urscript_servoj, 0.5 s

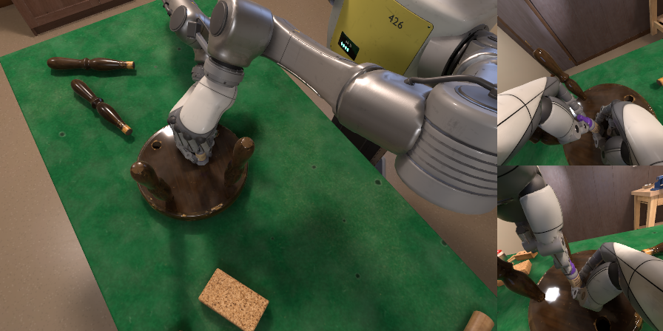R joints 68 56 -58 123 -138 56 -61, 572 2 44, 14 76 -63, 99 -17 1, 3, tips 17 39 132, 18 68 135, 7 48 68, -11 46 60. L joints 111 42 -91 122 77 -91 128, 576 12 102, 1 -1 -100, -91 -42 -1, 0, tips 17 -39 133, 19 -60 135, 7 -49 67, -11 -47 60. Torso joints 580. Camera 698 327 640, -29 -37 -88, -83 56 4
servoj([1.1797, 0.9758, -1.0093, 2.1469, -2.4123, 0.9701, -1.0719]) # right
rq_move(247) # right
set_thumb([0.017, 0.039, 0.132]) # right
set_index([0.018, 0.068, 0.135]) # right
set_middle([0.007, 0.048, 0.068]) # right
set_ring([-0.011, 0.046, 0.060]) # right
servoj([1.9390, 0.7267, -1.5856, 2.1342, 1.3432, -1.5895, 2.2354]) # left
rq_move(255) # left
set_thumb([0.017, -0.039, 0.133]) # left
set_index([0.019, -0.060, 0.135]) # left
set_middle([0.007, -0.049, 0.067]) # left
set_ring([-0.011, -0.047, 0.060]) # left
set_torso([0.580])

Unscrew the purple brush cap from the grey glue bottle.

servoj([1.1748, 0.9628, -1.0197, 2.1329, -2.4161, 0.9763, -1.0719]) # right
rq_move(255) # right
set_thumb([0.022, 0.078, 0.111]) # right
set_index([0.026, 0.023, 0.109]) # right
set_ring([-0.011, 0.046, 0.061]) # right
servoj([1.9313, 0.6871, -1.5974, 2.1007, 1.3837, -1.6263, 2.3107]) # left
set_thumb([0.022, -0.081, 0.109]) # left
set_index([0.027, -0.017, 0.107]) # left
set_middle([0.007, -0.049, 0.068]) # left
set_torso([0.578])
